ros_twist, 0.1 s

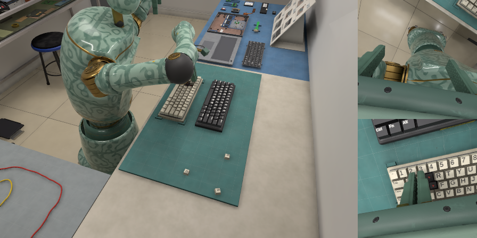R 482 -33 61, 25 -6 -97, -25 -97 -1, 4. L 301 176 292, 0 0 -100, 0 -100 0, 110. Base. Camera 479 -936 697, -5 71 -70, 100 7 0

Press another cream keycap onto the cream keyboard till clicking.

right_twist: {linear: {x: -0.001, y: 0.001, z: -0.029}, angular: {x: 0.00, y: 0.00, z: 0.00}}
right_gripper: {position: 0.007}
left_twist: {linear: {x: 0.000, y: 0.000, z: 0.000}, angular: {x: 0.00, y: 0.00, z: 0.00}}
left_gripper: {position: 0.110}
cmd_vel: {linear: {x: 0.000, y: 0.000}, angular: {z: 0.00}}
